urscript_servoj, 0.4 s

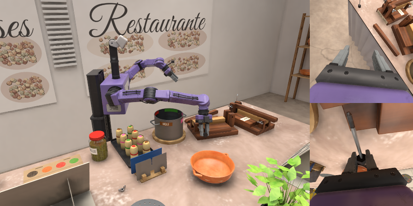R joints 106 27 44 40 77 96 -125, 668 -438 77, 1 -38 -92, 97 23 -9, 27. L joints 124 64 79 121 54 84 29, 545 209 268, 70 -10 -71, -14 -99 0, 70. Torso joints 633. Base. Camera 382 -1591 752, -2 93 -37, 100 1 -3
servoj([1.8482, 0.4647, 0.7714, 0.7066, 1.3520, 1.6727, -2.1854]) # right
rq_move(182) # right
servoj([2.1722, 1.1107, 1.3770, 2.1111, 0.9489, 1.4584, 0.5107]) # left
rq_move(66) # left
set_torso([0.633])
set_base([0.000, 0.000, 0.0000])

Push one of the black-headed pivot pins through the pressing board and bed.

servoj([1.8689, 0.4683, 0.7702, 0.7589, 1.3450, 1.6762, -2.1479]) # right
rq_move(209) # right
set_base([0.000, 0.000, 0.0004])
